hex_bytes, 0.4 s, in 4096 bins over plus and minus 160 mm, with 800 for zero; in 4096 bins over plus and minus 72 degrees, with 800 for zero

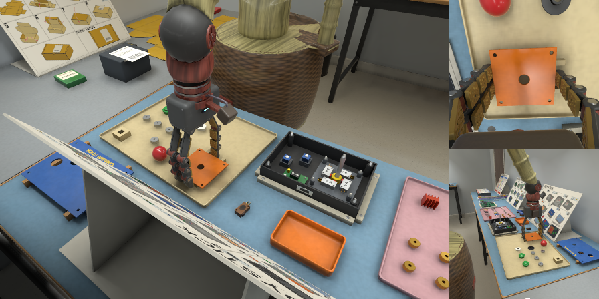R -60 433 440, 0 100 0, 62 1 78, 87. Camera 457, -1 66 75, 100 1 0

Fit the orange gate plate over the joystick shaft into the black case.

7E780F6CF7FD8028006A4
